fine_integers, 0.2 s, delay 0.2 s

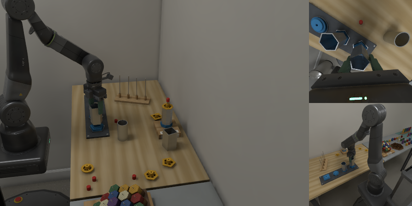R 403 57 923, 0 0 -100, 60 -80 0, 53. Base. Camera 391 -1177 1672, 20 84 -50, 98 -21 4
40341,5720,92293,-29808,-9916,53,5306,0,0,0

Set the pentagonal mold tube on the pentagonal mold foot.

40293,5669,91906,-29817,-9845,58,4318,-1,3,0
